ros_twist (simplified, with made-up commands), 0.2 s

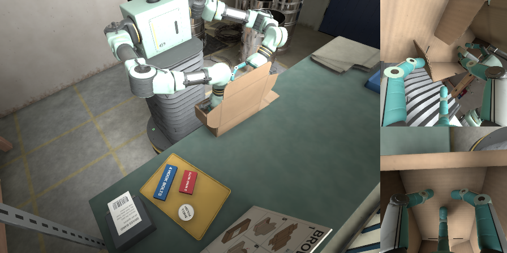R 504 -20 795, 2 -1 -100, -82 57 -2, 39, tips 0 -31 145, 22 12 144, -23 12 144. L 467 149 866, -3 -71 -70, 85 -39 36, 81, tips 0 48 146, 42 -26 147, -42 -24 147. Base. Camera 954 -431 1503, -54 30 -78, 59 80 -10

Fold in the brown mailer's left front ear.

right_twist: {linear: {x: 0.000, y: 0.000, z: 0.000}, angular: {x: 0.00, y: 0.00, z: 0.00}}
right_gripper: {position: 0.048}
right_thumb: {thumb_x: 0.000, thumb_y: 0.000, thumb_z: 0.000}
right_index: {index_x: 0.000, index_y: 0.000, index_z: 0.000}
right_middle: {middle_x: 0.000, middle_y: 0.000, middle_z: 0.000}
left_twist: {linear: {x: 0.005, y: -0.146, z: 0.004}, angular: {x: 0.00, y: 0.00, z: 0.00}}
left_gripper: {position: 0.080}
left_thumb: {thumb_x: 0.000, thumb_y: 0.000, thumb_z: 0.000}
left_index: {index_x: 0.000, index_y: 0.000, index_z: 0.000}
left_middle: {middle_x: 0.000, middle_y: 0.000, middle_z: 0.000}
cmd_vel: {linear: {x: 0.000, y: 0.000}, angular: {z: 0.00}}
